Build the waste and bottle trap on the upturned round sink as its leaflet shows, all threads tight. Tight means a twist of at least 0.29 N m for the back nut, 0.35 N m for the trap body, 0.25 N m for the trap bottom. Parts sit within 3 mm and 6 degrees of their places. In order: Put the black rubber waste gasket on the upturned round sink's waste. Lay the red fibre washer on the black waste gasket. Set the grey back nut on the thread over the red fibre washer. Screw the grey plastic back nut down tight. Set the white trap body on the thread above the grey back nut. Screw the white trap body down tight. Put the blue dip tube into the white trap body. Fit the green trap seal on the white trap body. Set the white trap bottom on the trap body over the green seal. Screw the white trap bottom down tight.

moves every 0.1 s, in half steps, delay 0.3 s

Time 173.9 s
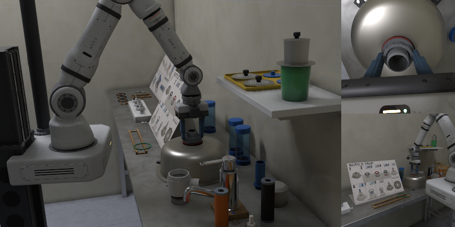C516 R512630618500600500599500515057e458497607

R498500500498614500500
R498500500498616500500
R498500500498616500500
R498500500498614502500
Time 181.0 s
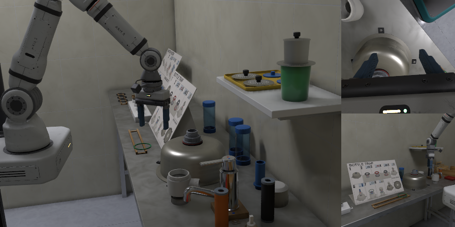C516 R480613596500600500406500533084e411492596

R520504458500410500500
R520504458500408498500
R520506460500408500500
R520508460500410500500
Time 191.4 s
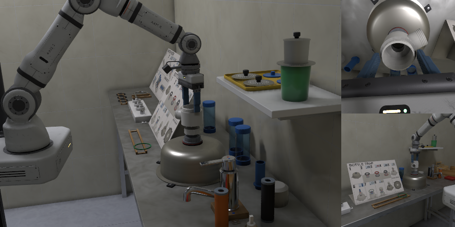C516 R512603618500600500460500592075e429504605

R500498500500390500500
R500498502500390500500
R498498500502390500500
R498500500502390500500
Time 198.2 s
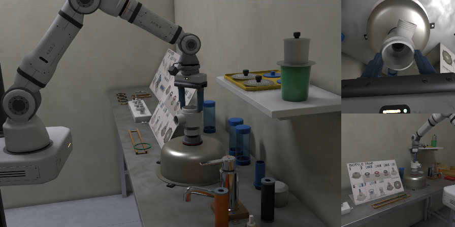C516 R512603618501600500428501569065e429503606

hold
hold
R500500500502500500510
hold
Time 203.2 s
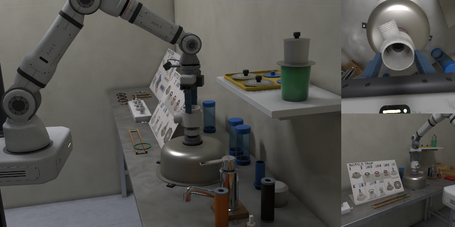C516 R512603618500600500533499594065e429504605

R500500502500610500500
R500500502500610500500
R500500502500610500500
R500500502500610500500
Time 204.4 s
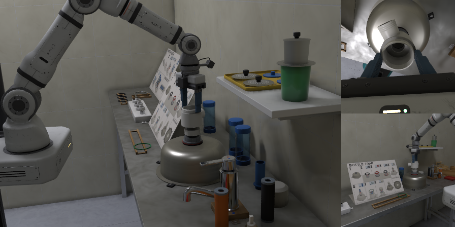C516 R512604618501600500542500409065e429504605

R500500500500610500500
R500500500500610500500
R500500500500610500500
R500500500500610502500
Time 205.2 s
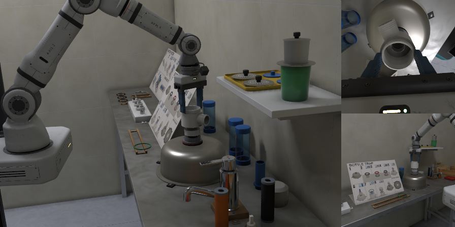C516 R512604618501600501413501450065e429504605

R500500500500610502500
R500500500500610500500
R500500500500610500500
R500500500500604500500
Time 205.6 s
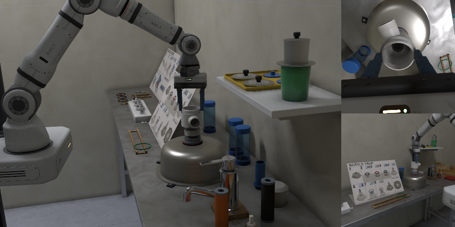C516 R512604618501600500404501527065e429504606

R500500500500566500500
R500500500500526500500
hold
hold
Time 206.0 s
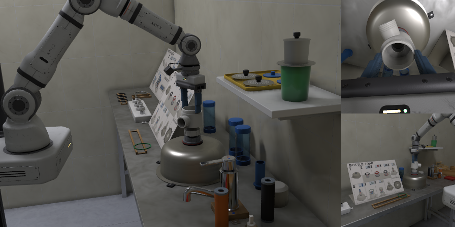C516 R512604618501600500451500587065e430504606

R500500500500500500510
hold
hold
hold
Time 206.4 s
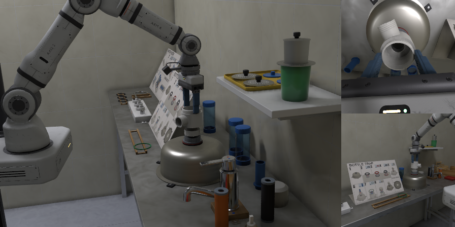C516 R512604618501600500461500592065e430504606

R500500500500492500500
R500500500500456500500
R500500500502416500500
R498498500502394500500
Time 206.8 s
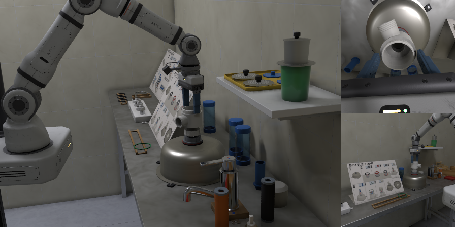C516 R512604618501600500461500592075e430504606

R498498500500390500500
R500500500500390500500
R500500502500390500500
R500500500500392500500
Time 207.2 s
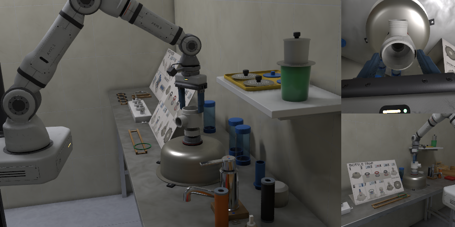C516 R512604618500600501421500562075e430504605

R498498500500392500500
R500500500502390500500
R500500500502390500500
R500500500500390500500
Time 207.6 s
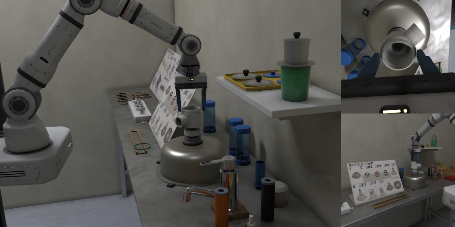C516 R512604618500600500401500488075e430504606

R500498500500390500500
R500498500500390500500
R500500498500390500500
R498500500500390500500
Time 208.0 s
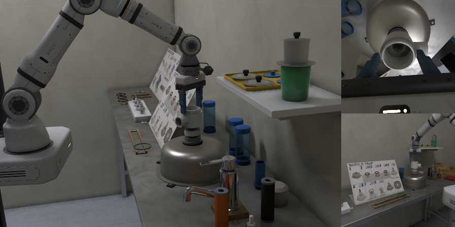C516 R512604618500600501439501421075e430504606

R498500500500390500500
R500500500502392500500
R500500500502392500500
R500500500500390500500
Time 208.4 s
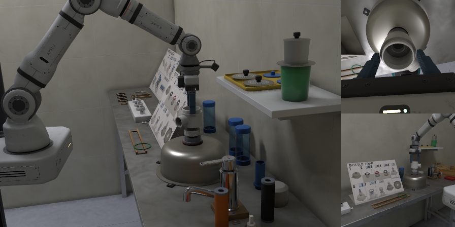C516 R512604618500600500514500401075e430504606

R500498500500390500500
R500498500500390500500
R500500500500390498500
R500500500500390498500
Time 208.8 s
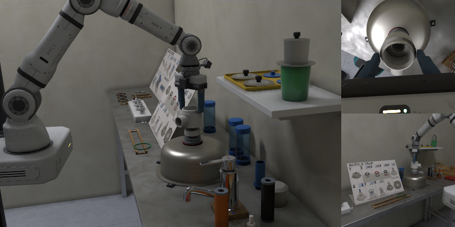C516 R512604618500600501580500440075e430504605

R498500500500390500500
R500500500500390500500
R500500500502390500500
R500498500502392500500
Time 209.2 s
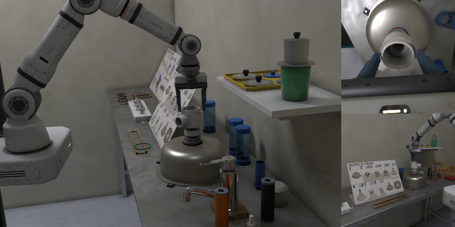C516 R512604618501600500599499516075e430504606

R500498500500398500500
R500500500500434500500
R500500500500474500500
hold
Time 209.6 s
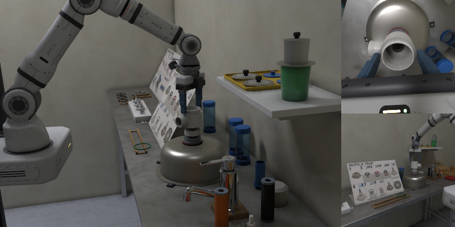C516 R512604618500600501558499581075e430504605

hold
R498500502500502500479
hold
R500500500
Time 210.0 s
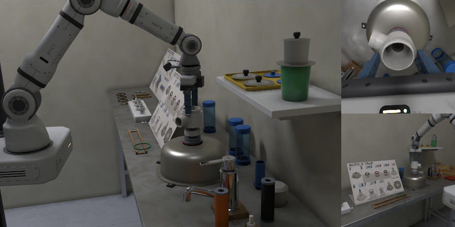C516 R512604618500600500532500595075e430504605

hold
hold
hold
R502498500500506498500
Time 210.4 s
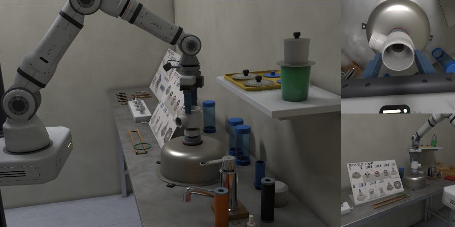C516 R512604618500600500533500595065e430504606

R502500500500544500500
R502500500500584500500
R500500500500606500500
R500500500498610500500
R500500500498610500500
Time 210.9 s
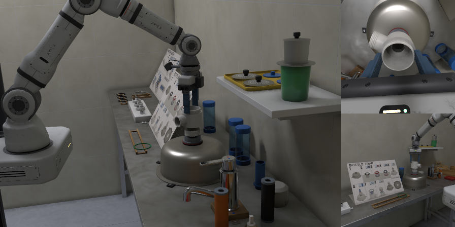C516 R512604618500600501551500586065e430504606

R500500500498610500500
R500500500500610500500
R500500500500610500500
R500500500500610500500
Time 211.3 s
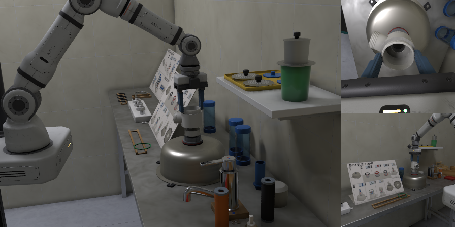C516 R512604618500600500597499525065e430504606

R500500500500610500500
R500500500500610500500
R500500500500610500500
R500500500500610502500
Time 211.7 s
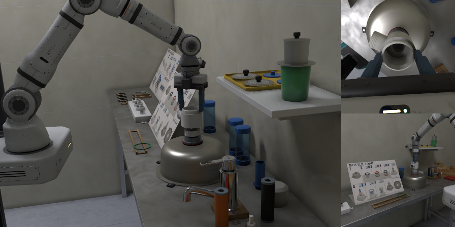C516 R512604618501600501580500440065e430504605

R500500500500610502500
R500500500500610500500
R498500500498610500500
R500500502498610500500
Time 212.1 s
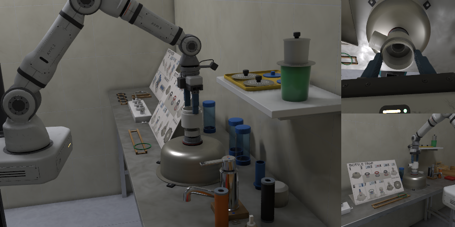C516 R512604618500600501523501403065e430504605

R500500502498610500500
R500500502500610502500
R500500502500610502500
R500500502500610502500
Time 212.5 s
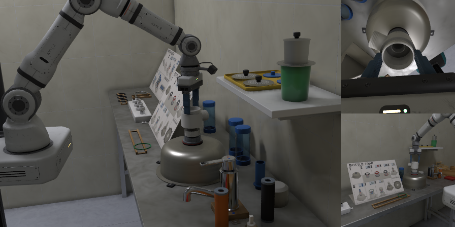C516 R512604618501600501446501416065e430504605

R500500502498608502500
R500500502500610502500
R500500502500608502500
R500500502500592502500
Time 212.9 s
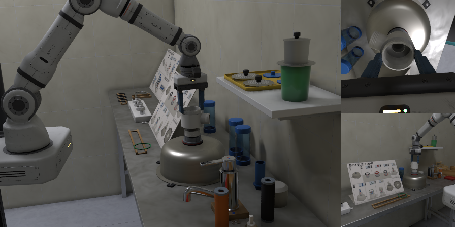C516 R512605618501600501402501479065e430504605

R500500502500574502500
R500500502502556500500
R500500502502542500500
R500500502502532500500
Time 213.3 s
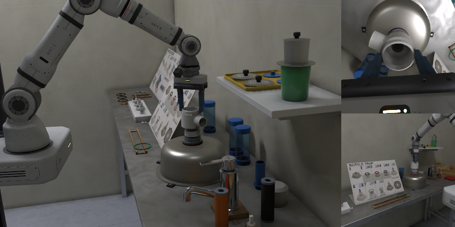C516 R512605618501600500412501547065e430504606

R500498502500526500500
R500498502500522500500
R500498502500520500500
R500498502502514500500
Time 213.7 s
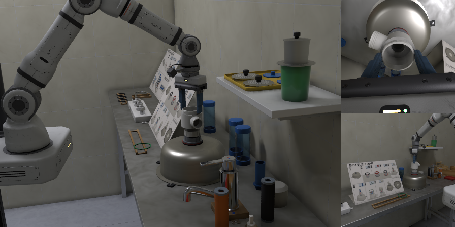C516 R512605618501600500428500569065e430504606

hold
hold
R500498502500504500512
R500496502
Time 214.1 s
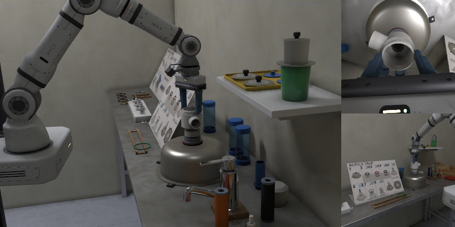C516 R512605618501600500435500576065e430504606

hold
R500494500
R500482498
R503468496500498502500
R514456486495482507500
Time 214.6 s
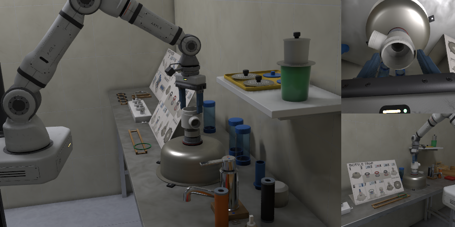C516 R512604618501600500436500576077e430504606

R532456472488460512500
R553472457477440517500
R566492447471426518500
R570512445468420516500
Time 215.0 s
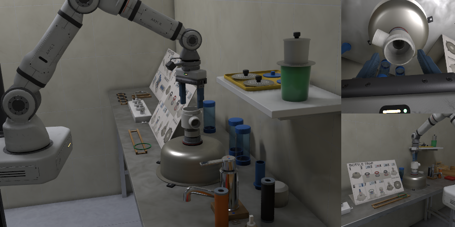C516 R513598617499600499432500574077e429504605

R570526445464418511500
R566536449461418505500
R567542453462418499500
R571550453463418493500
